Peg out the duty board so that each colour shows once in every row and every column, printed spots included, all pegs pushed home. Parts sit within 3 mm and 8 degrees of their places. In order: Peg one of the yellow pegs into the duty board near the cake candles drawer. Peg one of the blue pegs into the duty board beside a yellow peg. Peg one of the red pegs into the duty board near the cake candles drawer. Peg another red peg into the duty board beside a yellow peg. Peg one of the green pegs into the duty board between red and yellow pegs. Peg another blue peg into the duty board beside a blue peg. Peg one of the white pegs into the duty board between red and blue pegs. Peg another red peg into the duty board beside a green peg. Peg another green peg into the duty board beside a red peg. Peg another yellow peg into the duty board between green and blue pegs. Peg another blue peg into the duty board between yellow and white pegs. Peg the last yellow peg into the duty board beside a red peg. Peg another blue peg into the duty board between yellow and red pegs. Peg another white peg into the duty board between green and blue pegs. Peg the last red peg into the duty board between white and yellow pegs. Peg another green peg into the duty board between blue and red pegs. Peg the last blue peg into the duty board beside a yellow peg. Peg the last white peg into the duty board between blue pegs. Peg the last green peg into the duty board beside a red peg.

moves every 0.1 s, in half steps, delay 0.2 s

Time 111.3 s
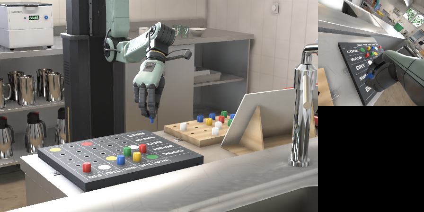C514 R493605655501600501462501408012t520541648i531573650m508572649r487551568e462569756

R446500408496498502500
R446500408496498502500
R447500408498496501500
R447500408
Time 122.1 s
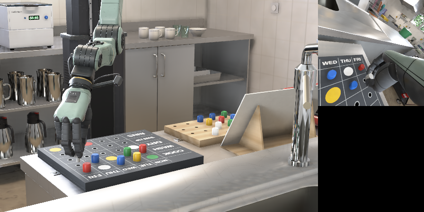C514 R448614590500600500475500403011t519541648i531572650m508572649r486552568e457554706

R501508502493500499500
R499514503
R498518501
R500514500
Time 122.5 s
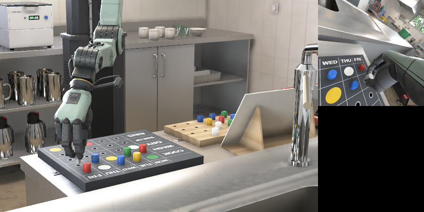C514 R448616590501600497475498403011t519541648i531572650m508572649r486552568e457555708

Rt503519494m500489495
hold
hold
R500508500
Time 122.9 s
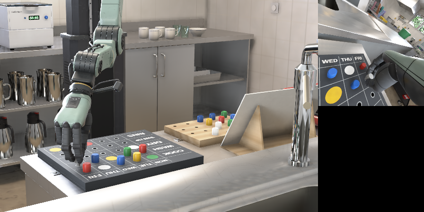C514 R448618590501600497475498403012t519541648i531572650m508572649r486552568e457555708

R500516500
R500518500
R500514500t502515495i498492497m499492496
Rt501505499i499497499m500497499
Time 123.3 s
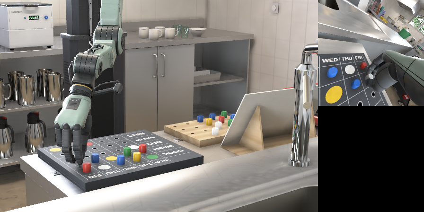C514 R448620590501600497475498403012t520541648i531572650m509572649r486552568e457555707

R502502499t501500500i500501500m500501500
Rt500499500i500501500
R500500500i500501500m500501500
R501492502t500500499i500501500m500501500
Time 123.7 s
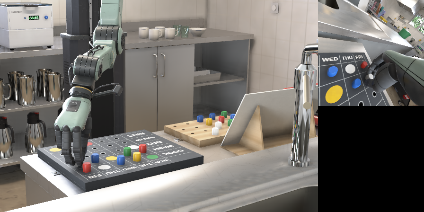C514 R448621590501600497475497403014t520539648i531573650m508572649r486552568e457555707

R501484502t500498500i500504500m500503500
R500474500t500494500i500508500m500508500r500498503
R504466503t500494500r500499506
R523460516t500496500i500504500r500499506
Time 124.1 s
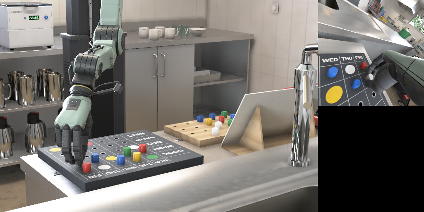C514 R448618590501600497475497403019t520537648i531576650m508575649r486552568e457555708

R546462536m500501500r500499507
R567474552r500498505
R582488565r500498505
R588498569
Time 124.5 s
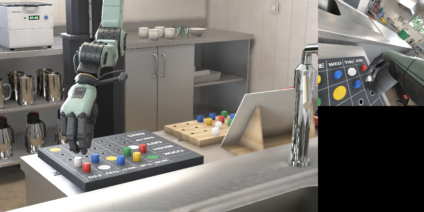C514 R455610595501600497475497403030t519532648i531581650m508581649r486550576e460559715

R590502568
R587502567
R587502567
R588500569
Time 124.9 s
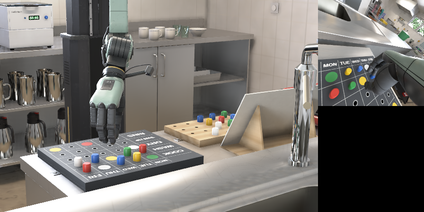C514 R475609610500600496475497403030t519532648i531581650m508581649r486548580e466564729

R590500568504500500500
R590502568
R590502568
R588502569
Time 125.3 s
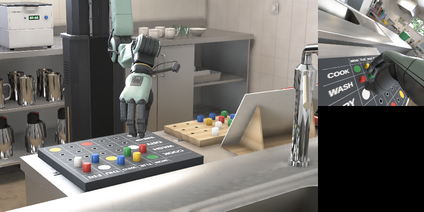C514 R494609625500600497475498403030t519532648i531581650m508581649r486548580e469567738

R588502569
R588500569
R589500566
R589502566
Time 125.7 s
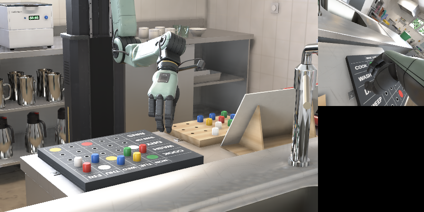C514 R513609640500600498475498403030t519532648i531581650m508581649r486548580e471567744

R590502568
R588500569504498500500
R588500569
R589500566
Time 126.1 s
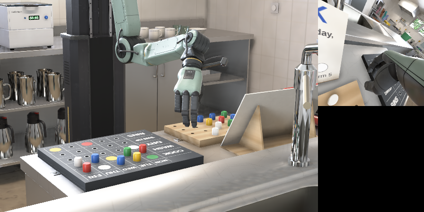C514 R533609655500600498475498403030t519532648i531581650m508581649r486548580e476567746

R589500566
R590500568
R587504567
R580510562504500498500
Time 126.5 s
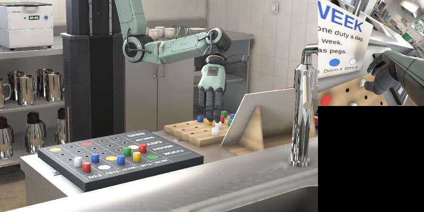C514 R552609670499600499475499403030t519532648i531581650m508581649r486548580e485565746

R569518552
R545522534
R524522518
R508514507
